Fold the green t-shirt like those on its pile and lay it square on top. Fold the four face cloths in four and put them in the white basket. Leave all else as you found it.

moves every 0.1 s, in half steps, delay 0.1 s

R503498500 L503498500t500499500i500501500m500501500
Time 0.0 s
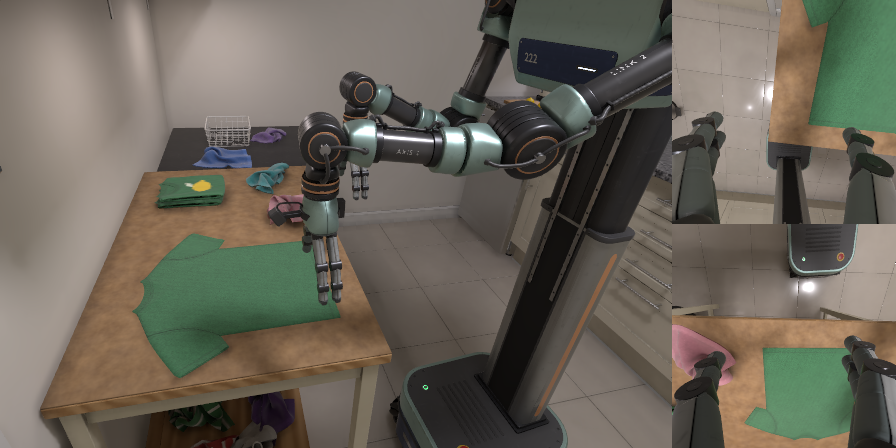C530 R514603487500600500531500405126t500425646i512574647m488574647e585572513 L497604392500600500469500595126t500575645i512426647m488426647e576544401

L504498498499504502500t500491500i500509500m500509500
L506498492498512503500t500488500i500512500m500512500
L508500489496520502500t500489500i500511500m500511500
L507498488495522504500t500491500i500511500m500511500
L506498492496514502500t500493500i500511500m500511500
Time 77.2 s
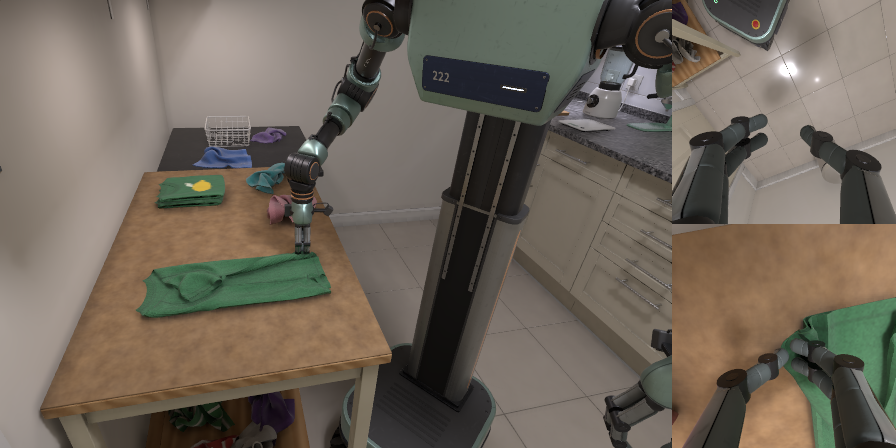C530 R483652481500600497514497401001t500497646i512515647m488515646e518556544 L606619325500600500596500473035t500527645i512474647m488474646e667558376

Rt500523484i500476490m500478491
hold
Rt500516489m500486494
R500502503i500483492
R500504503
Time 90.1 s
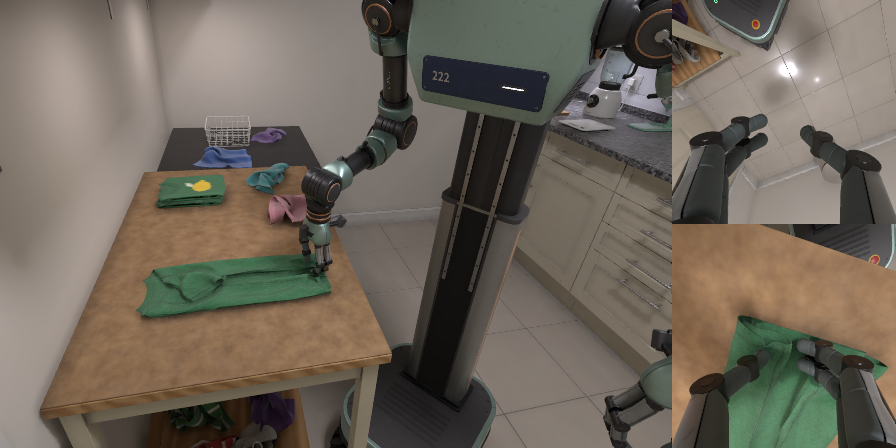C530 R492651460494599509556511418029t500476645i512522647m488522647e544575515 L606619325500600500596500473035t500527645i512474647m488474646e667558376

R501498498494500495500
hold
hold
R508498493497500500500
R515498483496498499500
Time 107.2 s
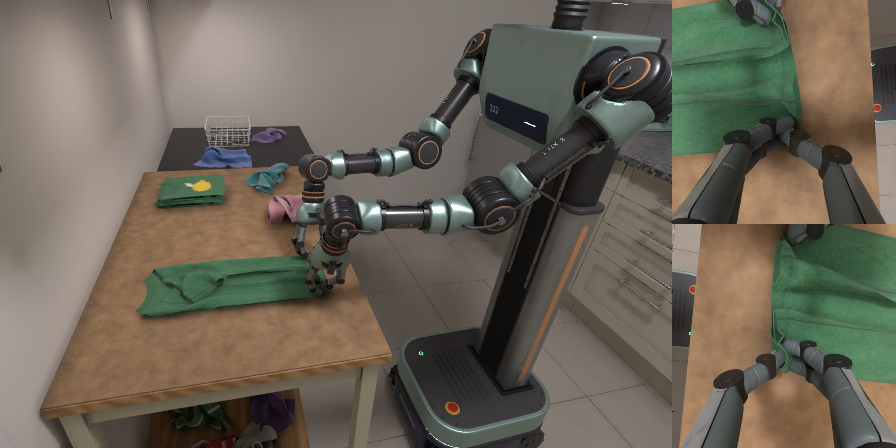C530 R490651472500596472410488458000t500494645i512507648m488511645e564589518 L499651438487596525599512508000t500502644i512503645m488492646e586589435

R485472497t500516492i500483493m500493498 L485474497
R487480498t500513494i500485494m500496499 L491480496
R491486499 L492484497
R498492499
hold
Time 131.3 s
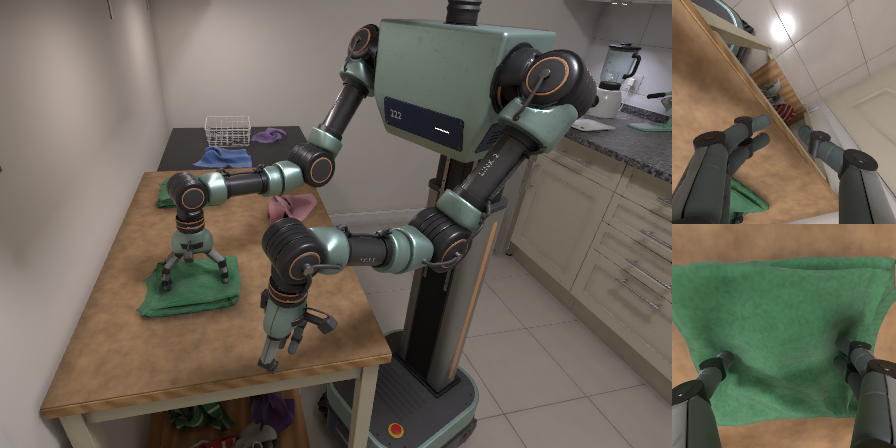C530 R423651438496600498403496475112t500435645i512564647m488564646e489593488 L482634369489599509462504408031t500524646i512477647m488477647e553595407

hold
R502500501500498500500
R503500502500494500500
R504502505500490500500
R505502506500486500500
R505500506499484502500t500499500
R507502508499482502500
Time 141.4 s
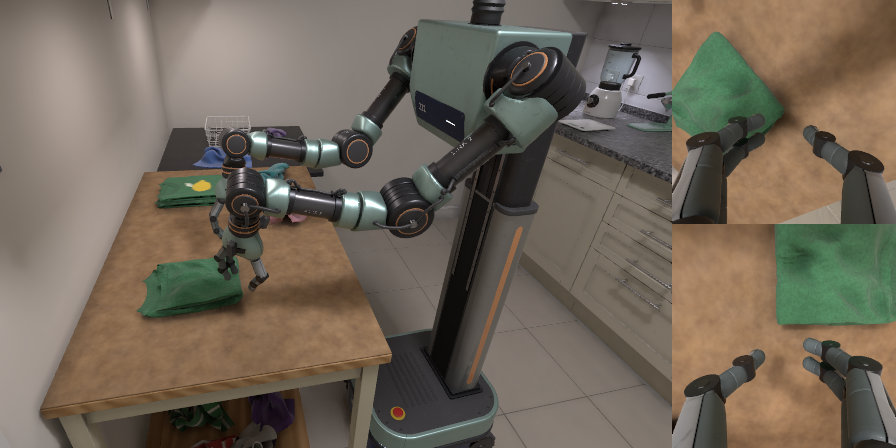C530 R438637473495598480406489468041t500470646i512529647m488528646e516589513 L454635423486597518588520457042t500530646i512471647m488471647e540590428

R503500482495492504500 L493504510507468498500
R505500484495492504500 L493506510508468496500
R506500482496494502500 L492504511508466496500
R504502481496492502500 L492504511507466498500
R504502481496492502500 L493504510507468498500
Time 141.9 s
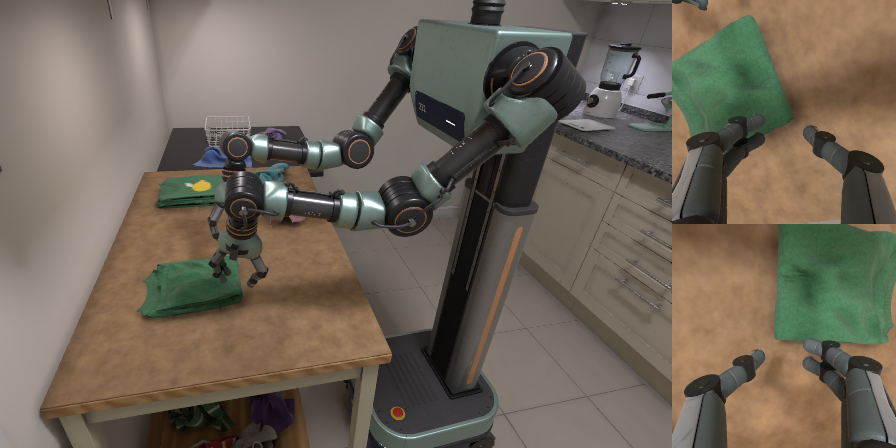C530 R439638468495597476409485461041t500470646i512529647m488528646e516589511 L452637426484597520597519488042t500530646i512471647m488471647e539589428

R503500485496494502500 L494502508505474496500
R503500490497496500500 L495500506504482498500
L499500504503490500500
R503498500
hold
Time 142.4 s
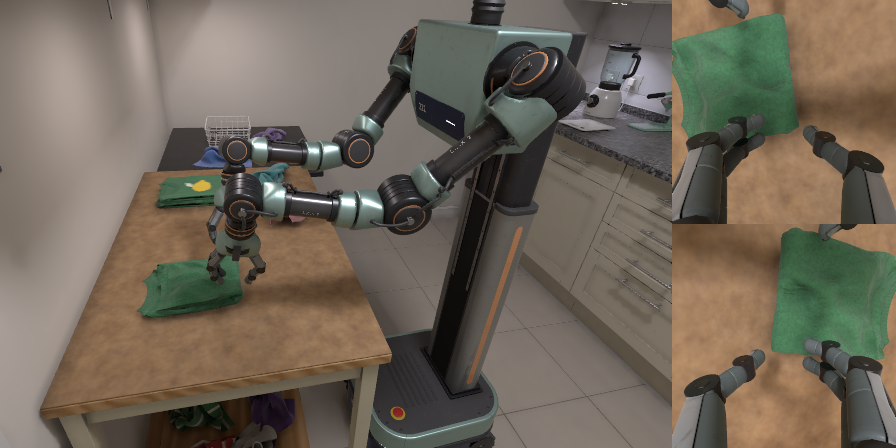C530 R439639464495596473411484457041t500470646i512529647m488528646e516588510 L450639428482596521598516510042t500530646i512471647m488471647e539589429

hold
R503506500 L502506501
R501514498499500502500 L499514502
R501524496 L499524502
R501532496 L499530502
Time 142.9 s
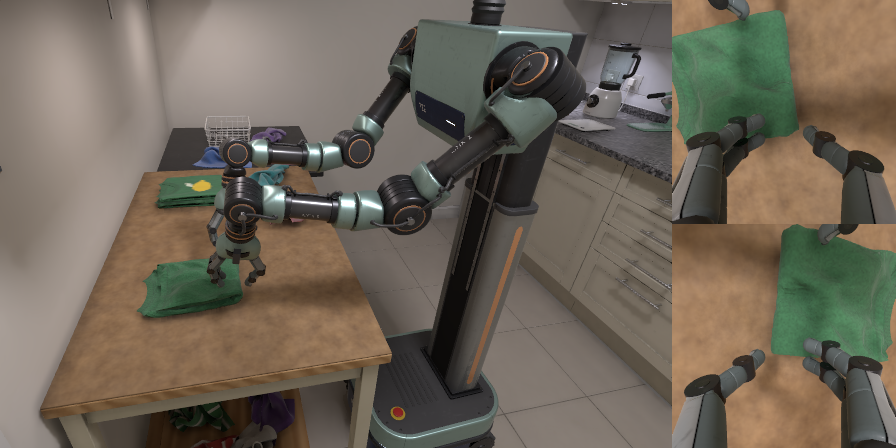C530 R439641464495596472411483457041t500470646i512529647m488528646e516588510 L449641428482596521598517510042t500530646i512471647m488471647e539589429

R501534496 L499534502
R501532496 L497532500499500502500
R501526496 L497526500
R501520498 L500518500
L502508501
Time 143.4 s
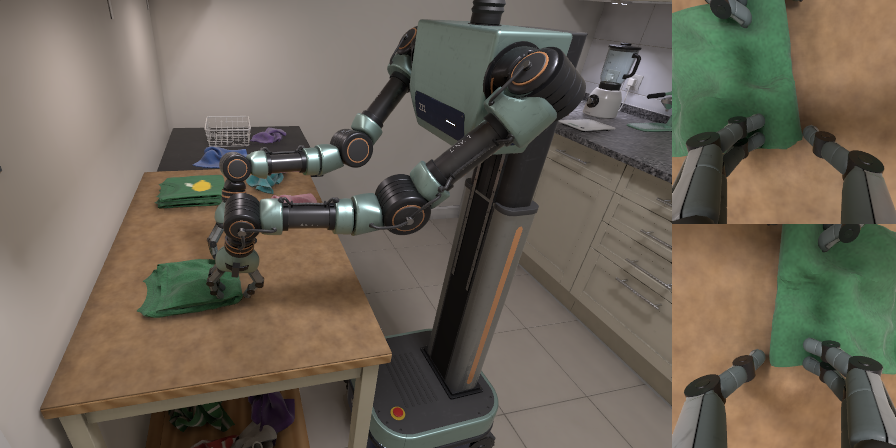C530 R439650462495596472411483457041t500470646i512529647m488528646e515588510 L448650428481596521598517510042t500530646i512471647m488471647e538588428

R503500500
hold
Rm500501500
R502498501
hold
R502500501 L502500501
R503502500 L502502501
R503502500 L502504501
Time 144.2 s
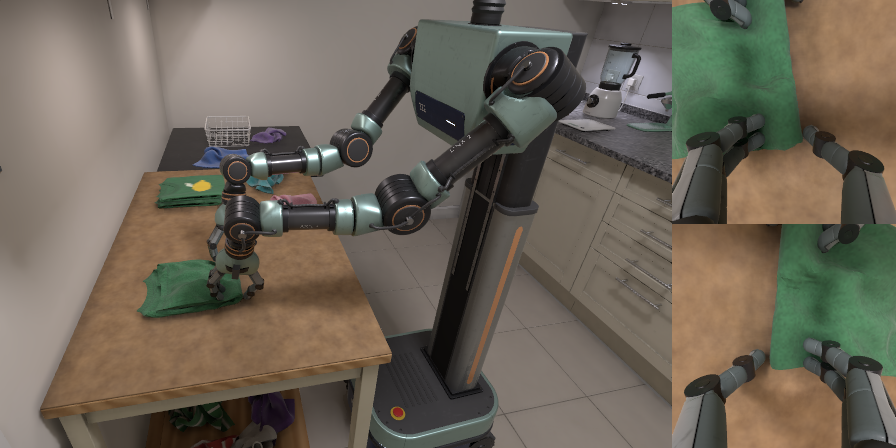C530 R439651462495596472411483457041t500470646i512529647m488529646e515588510 L448651428481596521598517510042t500530646i512471647m488471647e538588428

L502504501
R501502498 L502504501m500499499
hold
hold
R500504500
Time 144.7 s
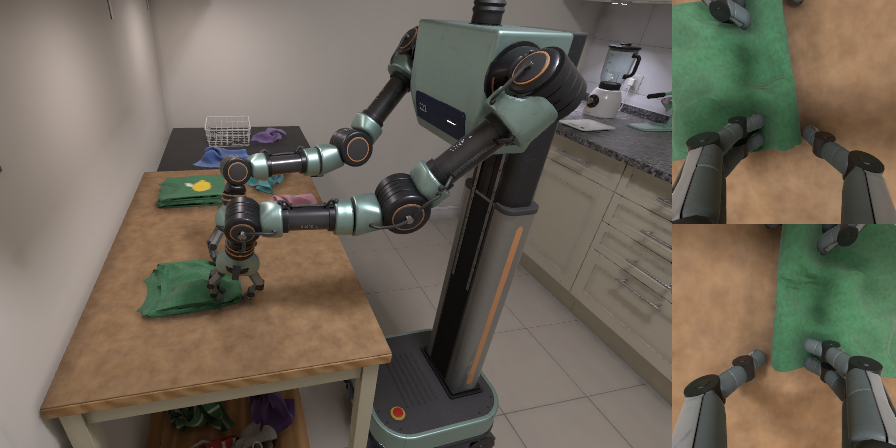C530 R439651462495596473411483457042t500470646i512529647m488530646e514587510 L448651428481596521598517510042t500529645i512471647m488471646e538587428

hold
Rm500499501 L500504503500500500500m500500501
hold
Lt500501501m500501501
hold
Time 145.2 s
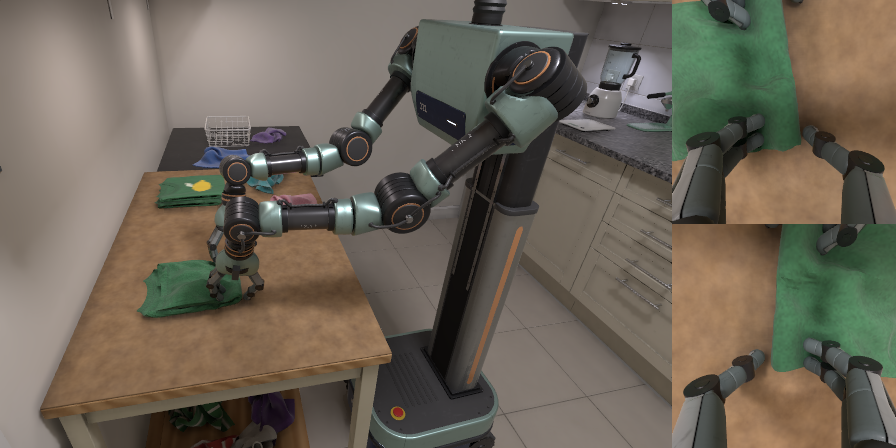C530 R439651462495596473411483457042t500470645i512529647m488529647e514587510 L448651428482596520598517510042t500530645i512471647m488471647e537587428

Lt500502501
hold
L502506501
Rt500503500i500497500m500495500 Lt500497500i500504500m500504500
Rt500505500i500495500m500494499 Lt500495500i500505500m500505500
Rm500494499 L502504501i500505500m500505500
Rt500505500i500495500m500494499 Lt500495500i500505500m500506500
Rt500505500i500495500m500495500 Lt500494500i500505500m500506500
Rt500506500i500495500m500495500 Lt500494500i500505500m500506500
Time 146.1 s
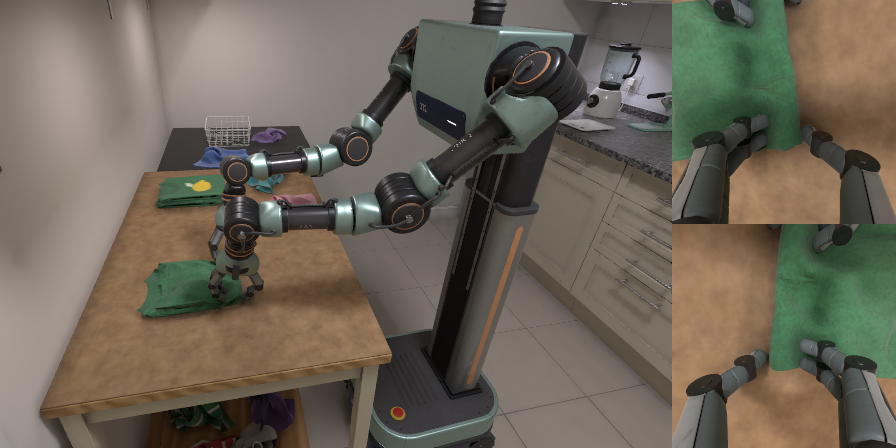C530 R439651462495596473411483457034t500473646i512524647m488524647e514587510 L448651428482596521598516510034t500527646i512477647m488475647e537587428

Rt500506500i500495500m500495500 Lt500494500i500506500m500506500
Rt500506500i500495500m500494500 L502504501t500494500i500506500m500507500
Rt500506500i500495500 Lt500494500i500506500m500507499
R504504501t500506500i500495500m500494500 L503504502t500494500i500506500m500508499
Rt500506500i500495500m500493500 Lt500494500i500506500m500502499
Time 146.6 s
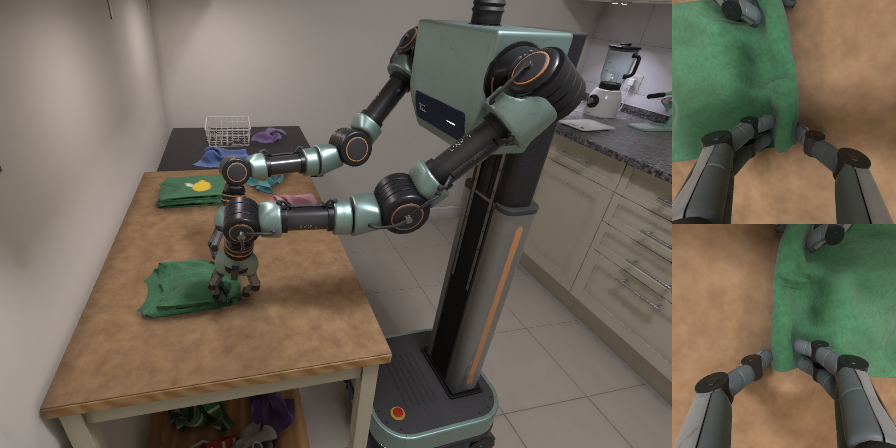C530 R438651462494596472411482457022t500480646i512518647m488521647e514587510 L448651428481596520598517510020t500518646i512484647m488479648e537587428

Rt500506499i500494499m500498499 L506506502t500494499i500507499
R506506502t500506500i500494500 L506506502t500494499i500507499
Rt500506500i500494500 Lt500494500i500508499
Rt500505500i500494500 Lt500495500
R504506501t500506500i500492499m500499500 L506506502t500494500i500503499
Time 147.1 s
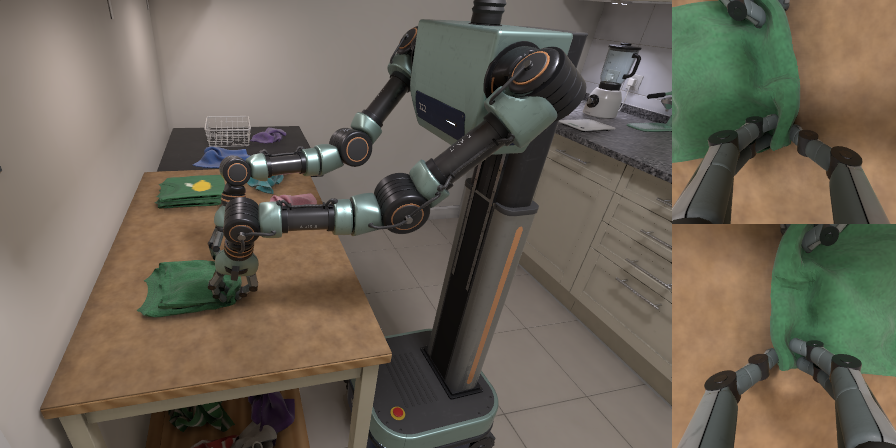C530 R438652462494596472411482457013t500487646i512514648m488521647e514587510 L448652428481596520598518510011t500512646i512487648m488480647e537587428

Rt500507499i500496498 Lt500493499
Rt500507499 Lt500493499
Rt500507497i500492497m500496499 Lt500494497i500508497m500504499
Rt500516491i500483493m500488496 L503508502t500485492i500517493m500512496
Rt500524485i500475489m500480493 Lt500476485i500525489m500520493
Rt500526484i500474488m500478492 L504506501t500474483i500527487m500522491
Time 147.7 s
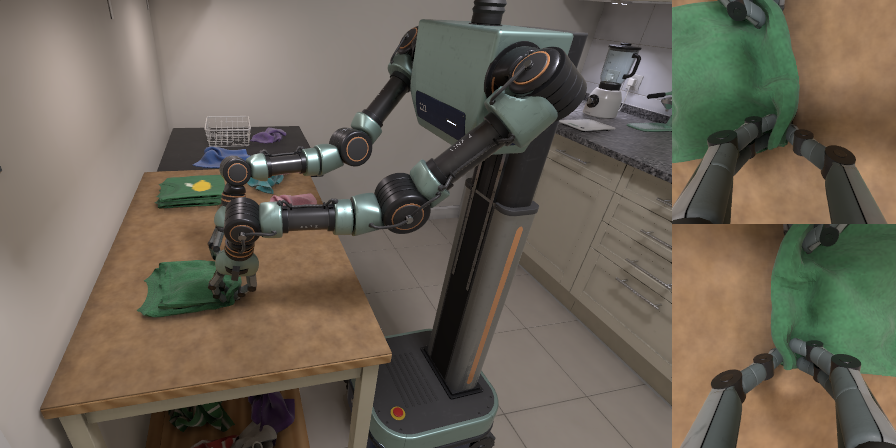C530 R438652461494596472411482458007t500492646i512513648m488521646e514587510 L448652428480596520598518510006t500507646i512487648m488480646e537587428

Rt500524485 Lm500519493
R506506502
Li500526488
Rm500483493
hold
L507508500
R506508502
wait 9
R502498501 L501498498
R494488501502500497500 L496488495497498498500
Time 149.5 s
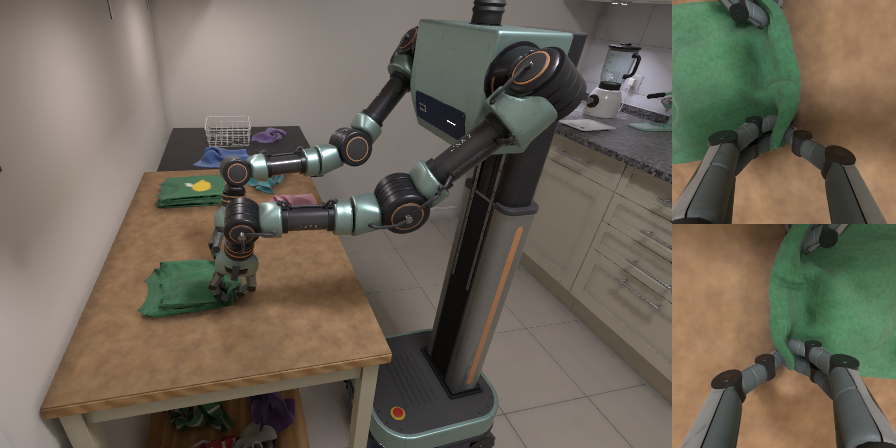C530 R438652461494596472411482458003t500494644i512512647m488516645e514587510 L447652429480596521598518510003t500506645i512487647m488484645e537587428

R486474499504502498500 L489474492
R481462499 L483460493496498499500
R481456496 L480454493
R482454497501500498500 L481454496
R482452494 L484454495
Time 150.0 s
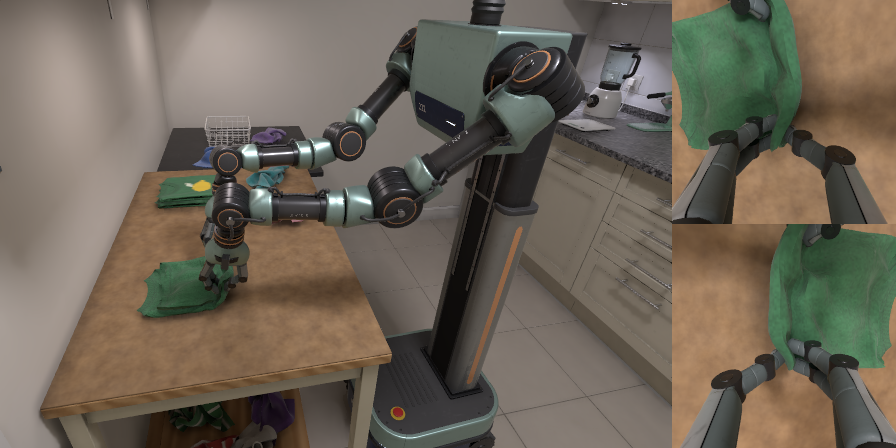C530 R433643461495596474411484458002t500494644i512511647m488515645e510583509 L443643427481597518598517511002t500506645i512488647m488485645e534584428

R482452494 L484452495
R486454495 L484454495
R486452495 L485454497
R486452495 L488452496
R490452497 L490452497
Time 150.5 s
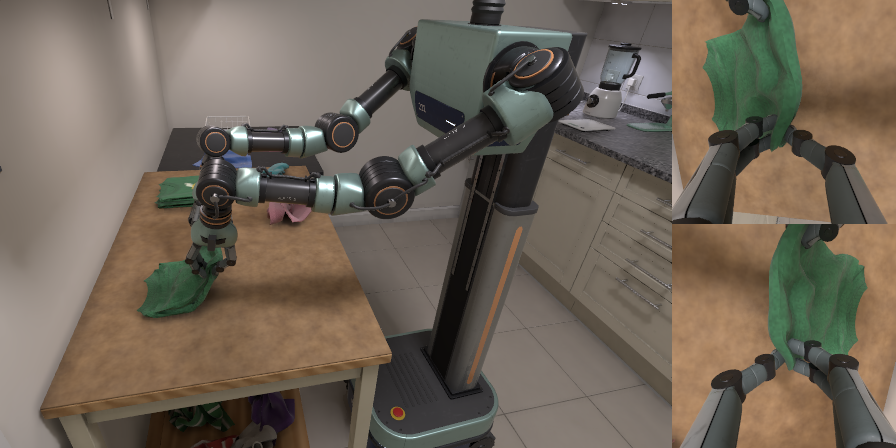C530 R428631459495597474410485458002t500494644i512511647m488515645e504577508 L438631425481597518598517511002t500506645i512488647m488485645e529578426

R491452499 L490452497
R491450499 L491450499
R491452499 L493450500
R492450497 L493450500
R496450499 L496450499
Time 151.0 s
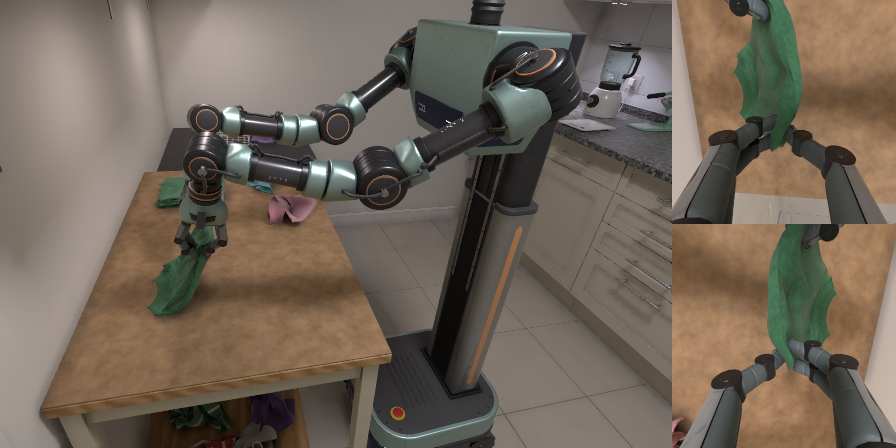C530 R425618458495597474411484458002t500494644i512511647m488515645e501571506 L435618425481597518598517511002t500506645i512488647m488485645e525573425

R498450499 L498450499
R502450501 L500450500
R503448500 L502450501
R504450501 L504450501
R506452502502500501500 L506450502
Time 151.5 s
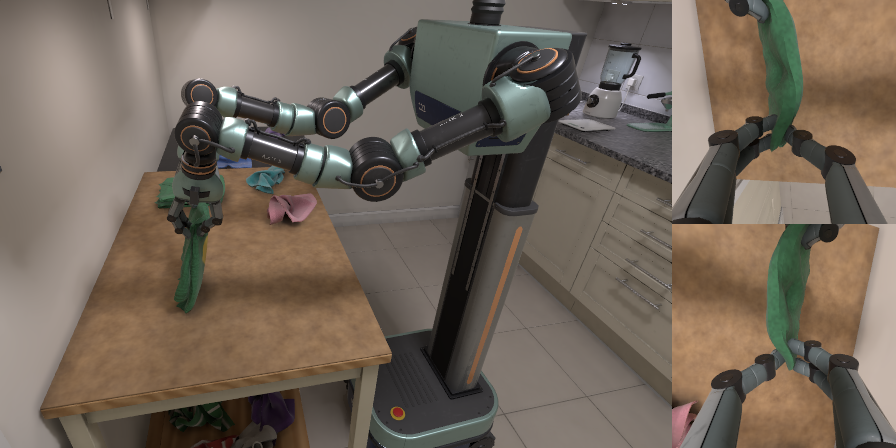C530 R424605458495597474411484458002t500494644i512511647m488515645e498567505 L434605424481597518598517511002t500506645i512488647m488485645e522568425

R506460502 L506460502
R506470502 L506472502
R503486502 L504486501
R502494501
hold
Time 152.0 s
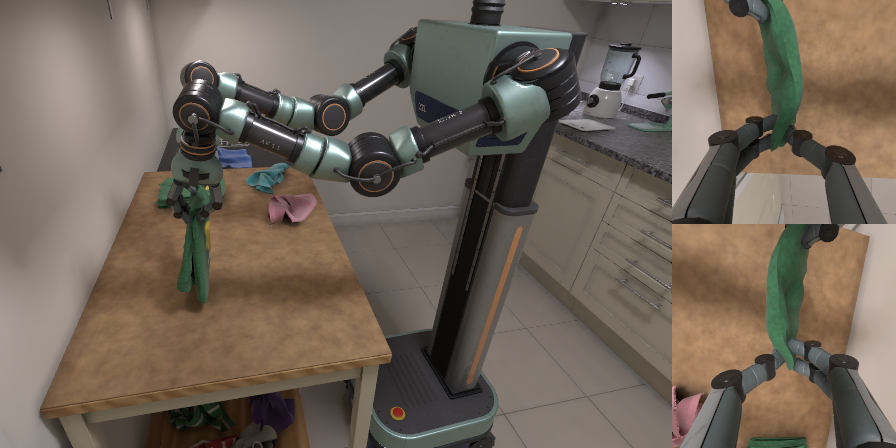C530 R425598458495597475411484458002t500494644i512511647m488515645e497565504 L434598425481597518598517511002t500506645i512488647m488485645e521566425

hold
hold
hold
hold
hold
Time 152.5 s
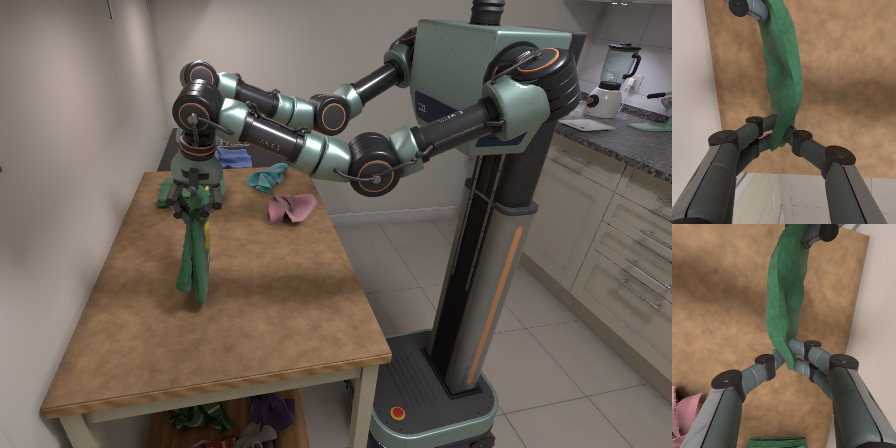C530 R425598458495597475411484458002t500494644i512511647m488515645e497564504 L434598424481597518598517511002t500506645i512488647m488485645e521566425

hold
hold
hold
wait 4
B500501499
B500503497
